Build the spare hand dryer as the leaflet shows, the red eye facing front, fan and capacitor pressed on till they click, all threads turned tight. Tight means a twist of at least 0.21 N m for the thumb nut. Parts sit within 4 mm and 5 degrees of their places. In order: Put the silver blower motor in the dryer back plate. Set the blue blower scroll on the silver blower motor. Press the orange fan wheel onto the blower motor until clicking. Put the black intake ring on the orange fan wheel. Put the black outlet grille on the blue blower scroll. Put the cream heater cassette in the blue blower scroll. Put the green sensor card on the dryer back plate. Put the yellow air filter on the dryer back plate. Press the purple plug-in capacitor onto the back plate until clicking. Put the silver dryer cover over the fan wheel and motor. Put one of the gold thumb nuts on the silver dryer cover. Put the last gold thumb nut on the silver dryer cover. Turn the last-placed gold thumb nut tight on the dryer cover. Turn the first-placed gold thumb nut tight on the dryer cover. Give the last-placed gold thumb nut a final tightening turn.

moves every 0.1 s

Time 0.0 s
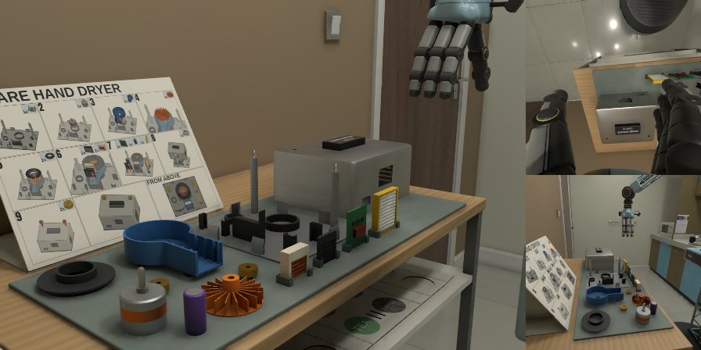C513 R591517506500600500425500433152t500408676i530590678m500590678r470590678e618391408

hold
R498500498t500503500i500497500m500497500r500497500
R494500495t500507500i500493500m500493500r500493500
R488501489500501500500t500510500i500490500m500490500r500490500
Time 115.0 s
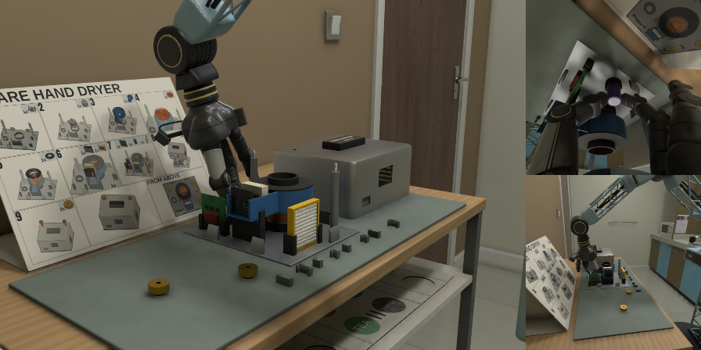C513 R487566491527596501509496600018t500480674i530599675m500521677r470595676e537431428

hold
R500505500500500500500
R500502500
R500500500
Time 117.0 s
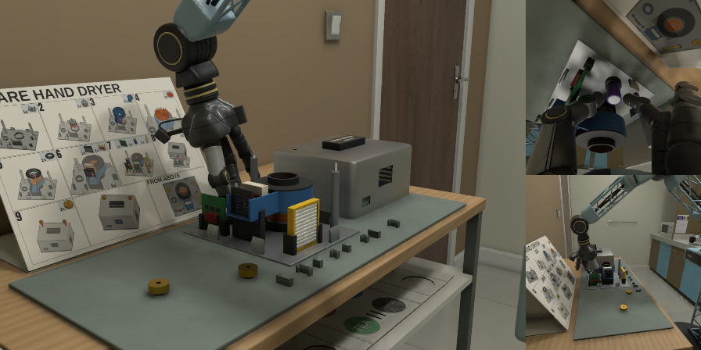C513 R487565491527596501509496600032t500472675i530609670m500527678r470605672e538430427

R500491500i500507495r500514490
R500486499i500506495r500511492
R500485499i500507495r500510492
R500488500r500507494
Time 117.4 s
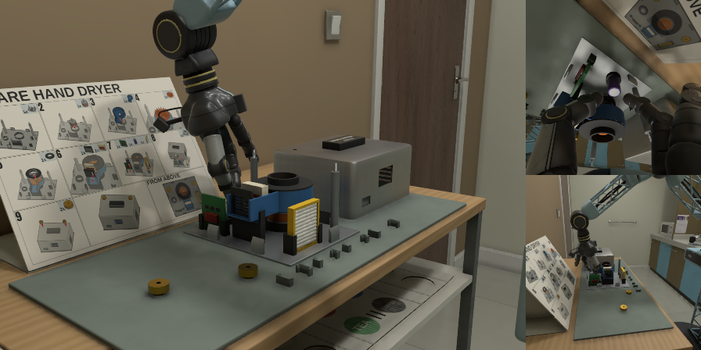C513 R487560491527596501509496600034t500470676i530618663m500528678r470622659e539428426

R500494501i500505496
R501498500i500506494
Rm500501500r500503497
hold
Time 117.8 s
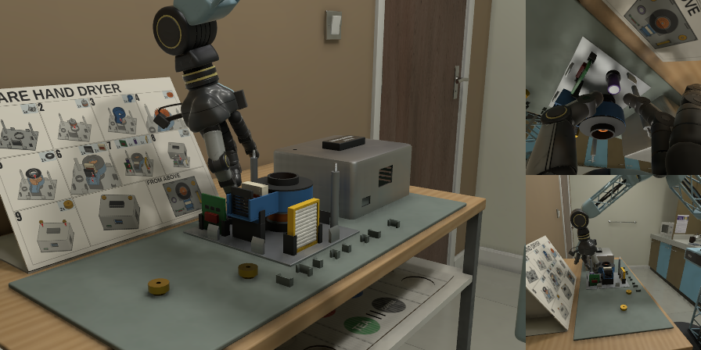C513 R487559491527596501509496600035t500470676i530620661m500528678r470622659e540427425

Ri500503497
R500498501t500496500i500503497m500503500
R501493501t500493500i500503497m500507500
R502485502500499500500t500490500i500503497m500510500
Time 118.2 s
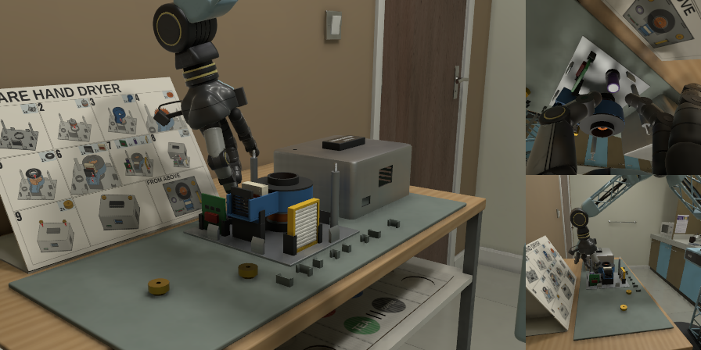C513 R487557491527596501509496600044t500466676i530618663m500533678r470622659e540426425

R504475502500498501500t500490500i500506494m500509500
R505469503500498501500m500506500e515484497
R505468504500498501500
R506473505500497500500
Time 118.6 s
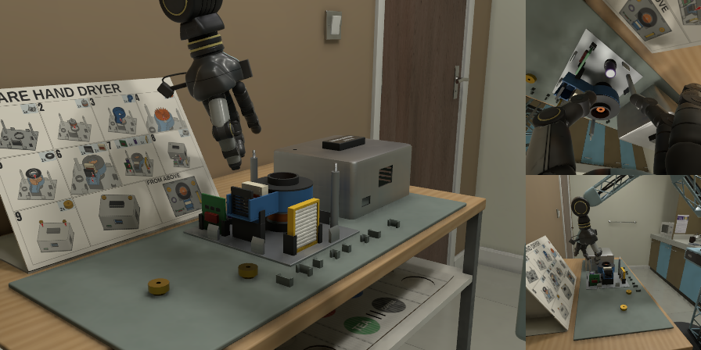C513 R489544493525597502506496600059t500458676i530619662m500540678r470622659e545420423

R508479506500496500500
R512486509499494501500
R518492513498492502500
R525496519497489503500
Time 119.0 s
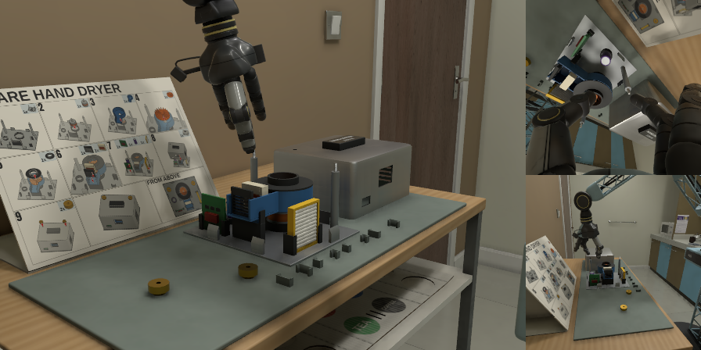C513 R495539497523597503495498600059t500458676i530619662m500540678r470622659e551416423

R532496524496485504500
R537497528496483505500
R538498529496483505500
R538498529496483505500
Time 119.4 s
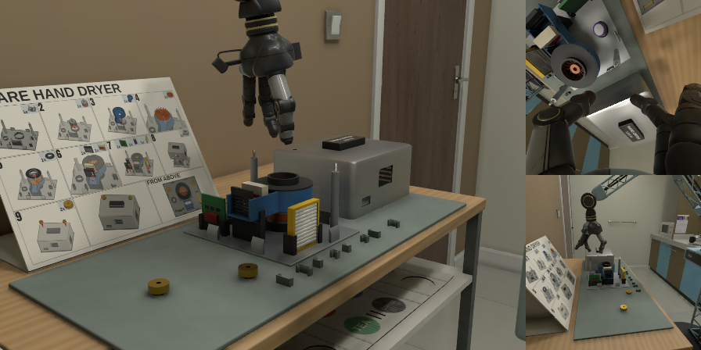C513 R508538507517599502474502596059t500458676i530619662m500540678r470622659e563413429

R538498529497482505500
R539498529497482505500
R538498528498482505500
R538498529498482505500e535501516
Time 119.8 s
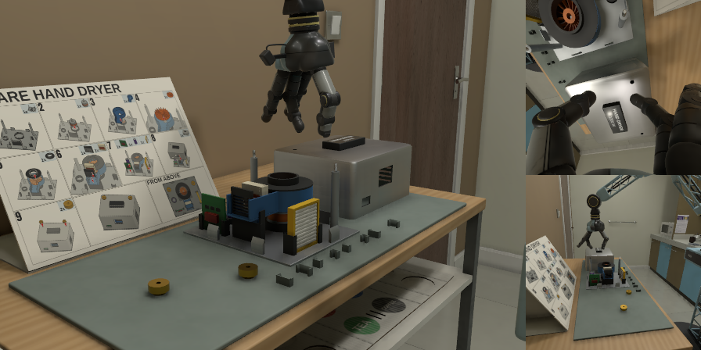C513 R526537520507600502445503584059t500458676i530619662m500540678r470622659e577412435

R538498529498482505500e535503517
R536498527498484504500e531504515
R530499523499486504500
R522500517499490503500
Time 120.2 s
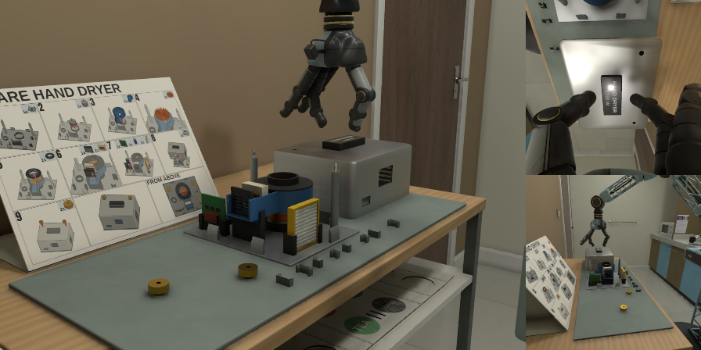C513 R540536531501600500427501569059t500458676i530619662m500540678r470622659e590413441

R515501511499494501500
R507501505500497500500
R503500502500498500500
hold
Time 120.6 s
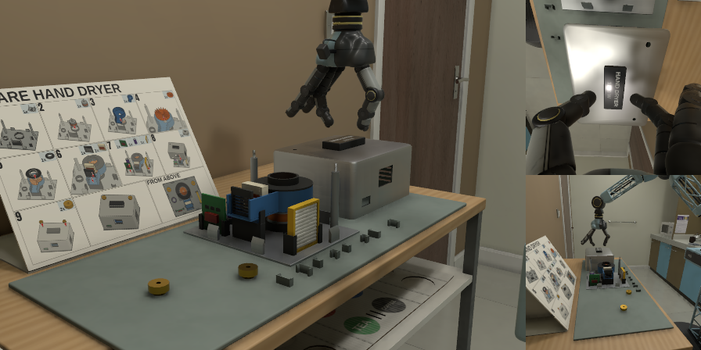C513 R543537533500600499424501565059t500458676i530619662m500540678r470622659e593414443

hold
hold
hold
hold
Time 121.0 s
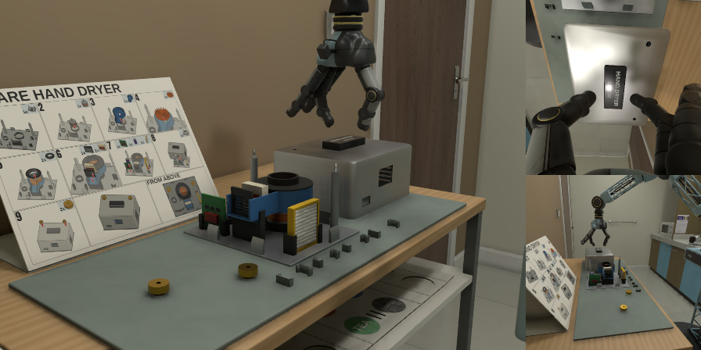C513 R544537533500600499424501565059t500458676i530619662m500540678r470622659e593415443

R500505500
R499510500
R499517500
R499520500
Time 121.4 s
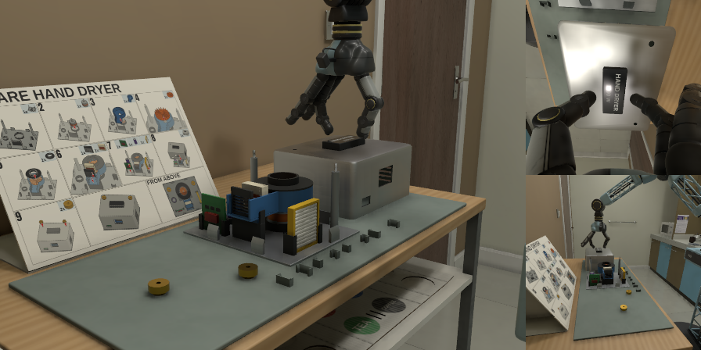C513 R543542533500600499424501565059t500458676i530619662m500540678r470622659e593416445

R499517500
R500511500
R500506500
R500502500
